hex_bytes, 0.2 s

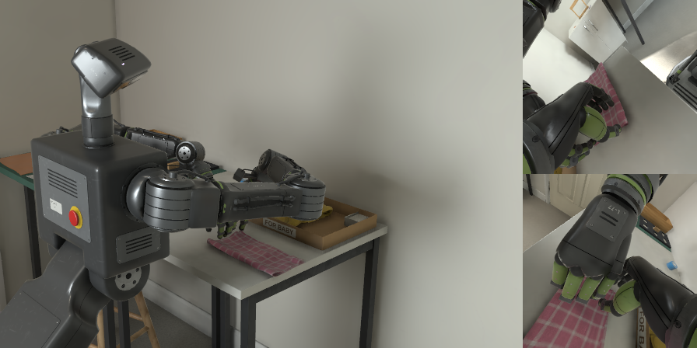R -61 703 1704, -10 99 -7, -68 -2 74, 39, tips 15 20 124, 21 74 125, 4 74 126, -13 74 121, -27 76 109. L -114 706 1655, 6 100 5, -68 0 73, 39, tips 15 -20 124, 21 -74 126, 4 -74 125, -13 -74 122, -28 -76 109. Base. Camera 753, 1 31 95, 100 -2 0

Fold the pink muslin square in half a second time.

7FF80681780080080097F8008008008008008008008008008008008008008008007FE80A81880080080096A800800800800800800800800800800800800800800800800800800
